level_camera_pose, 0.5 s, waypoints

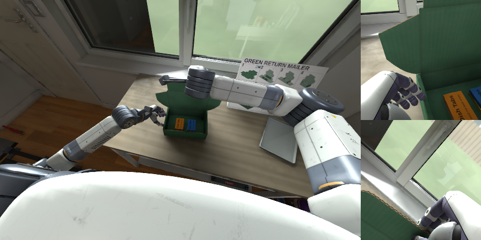R 53 368 423, 4 94 33, 9 -33 94, 0, tips 15 40 123, 19 52 125, 3 52 125, -13 52 122, -28 53 110. L -95 550 363, 55 84 -5, -5 -3 -100, 52, tips 15 -14 124, 21 -80 126, 4 -80 126, -12 -81 121, -27 -83 109. Base. Head 10 57. Camera 1376, 0 84 55, 100 0 0
R513592356504594533509467594000t500500500i500500500m500500500r500500500l500500500 L476638341555584495495497400052t500500500i500500500m500500500r500500500l500500500 B500500500 E500500

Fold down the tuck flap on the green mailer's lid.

R512598351510557581506418557000t505527487i501486494m501492496r501494498l501497499 L476639341554584495495497400052t495499500i500500499 E501499
